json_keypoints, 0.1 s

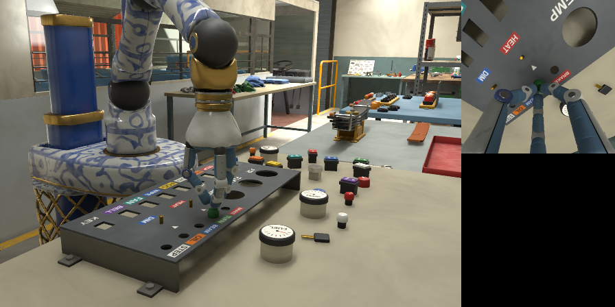R 512 -300 84, 0 0 -100, 96 28 0, 8, tips 0 -11 147, 11 6 146, -11 6 147. Base. Camera 847 -855 322, -46 85 -24, 88 48 1
{"arm": {"points": [512.1, -299.3, 204.1, 498.3, -303.8, 84.1, 525.2, -295.9, 84.0], "thumb": [0.0, -10.8, 146.7], "index": [10.8, 6.5, 146.5], "middle": [-10.8, 6.3, 146.7]}, "base": [0.0, 0.0, 0.000]}

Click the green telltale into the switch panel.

{"arm": {"points": [512.2, -299.4, 201.8, 502.2, -302.7, 81.9, 521.4, -297.1, 81.8], "thumb": [0.0, -4.8, 144.7], "index": [4.9, 2.5, 143.5], "middle": [-3.8, 2.3, 143.7]}, "base": [-0.1, -0.1, 0.000]}
